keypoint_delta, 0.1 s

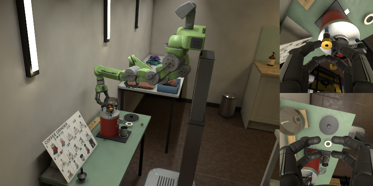R -24 791 1934, 0 100 0, 100 0 -5, 20, tips 19 -18 131, 18 18 130, -18 18 130, -18 -18 130. L -233 816 1638, 14 96 -23, 86 -1 51, 18, tips 19 17 146, 18 -17 147, -18 -5 142, -18 6 142. Base. Camera 1811, 3 40 92, 100 -7 0

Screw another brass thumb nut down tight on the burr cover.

R500500500504500499495500500t500500500i500500500m500500500r500500500 L501500500502500497491500498t500501500i500499500m500499500r500501500 B500500500
